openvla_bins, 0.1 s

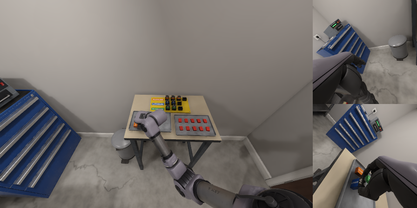R -94 128 731, 1 38 93, -96 -25 12, 12, tips 14 27 124, 22 64 126, 5 44 72, -11 40 64, -27 38 58. L -394 534 403, 0 71 70, 66 53 -53, 96, tips 15 12 123, 26 -105 124, 5 -106 125, -16 -106 122, -40 -102 103. Base. Head -41 45. Camera 655, 0 -71 -70

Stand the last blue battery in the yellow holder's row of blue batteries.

128 128 128 128 128 128 24 128 128 128 128 128 128 128 128 128 128 128 128 128 128 128 128 128 128 128 128 128 255 128 128 128 128 128 128 128 128 128 128 128 128 128 128 128 128 128 128 128 128
